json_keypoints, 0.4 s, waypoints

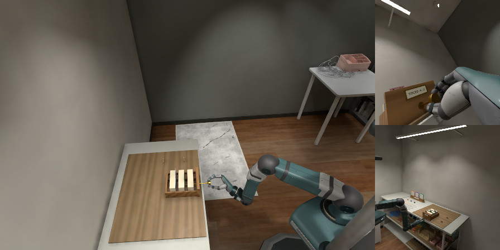R 513 426 31, 31 95 -2, 80 -25 55, 16, tips 15 29 124, 22 62 125, 4 59 125. Base. Camera -155 779 1129, 72 -25 -64, -37 -93 -5
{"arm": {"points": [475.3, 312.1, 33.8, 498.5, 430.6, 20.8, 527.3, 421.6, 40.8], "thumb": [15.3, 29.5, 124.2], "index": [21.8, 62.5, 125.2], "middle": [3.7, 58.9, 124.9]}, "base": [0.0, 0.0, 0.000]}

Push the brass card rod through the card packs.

{"arm": {"points": [487.6, 341.5, 33.3, 513.9, 458.7, 24.3, 531.1, 453.8, 36.5], "thumb": [17.2, 49.4, 117.9], "index": [20.6, 49.9, 121.1], "middle": [4.2, 53.1, 122.7]}, "base": [0.0, 0.0, -0.001]}
